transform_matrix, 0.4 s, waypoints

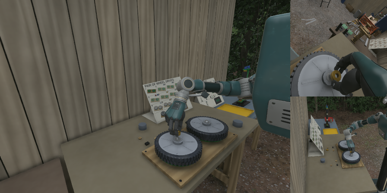R 403 -12 138, 0 1 -100, -24 97 0, 25, tips 15 26 124, 24 66 126, 6 66 125, -10 43 56, -22 41 51. Base. Camera 23 437 501, 77 -56 -31, -60 -80 -5
matrix: -0.970 -0.244 0.005 0.403 -0.244 0.970 0.005 -0.012 -0.006 0.004 -1.000 0.138; gripper: 0.025; thumb: 0.015 0.026 0.124; index: 0.024 0.066 0.126; middle: 0.006 0.066 0.125; ring: -0.010 0.043 0.056; little: -0.022 0.041 0.051
base: 0.000 0.000 0.000

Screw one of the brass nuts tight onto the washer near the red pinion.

matrix: -0.963 -0.270 0.006 0.399 -0.270 0.963 0.006 -0.011 -0.008 0.004 -1.000 0.134; gripper: 0.010; thumb: 0.016 0.042 0.120; index: 0.023 0.057 0.123; middle: 0.006 0.058 0.123; ring: -0.010 0.042 0.056; little: -0.021 0.041 0.052
